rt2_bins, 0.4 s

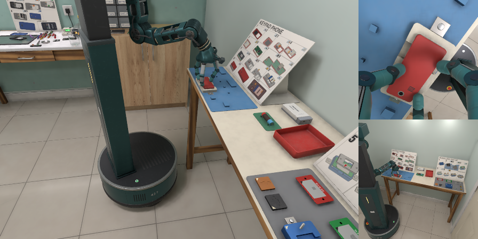R 305 -249 36, 2 -1 -100, -94 33 -2, 58, tips 0 -31 154, 35 20 155, -35 20 155. Base. Camera -272 -1011 482, 40 70 -59, 87 -49 2

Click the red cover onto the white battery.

0 127 128 133 128 128 128 182 128 128 128 129 129 128 127 128 128 128 128 128
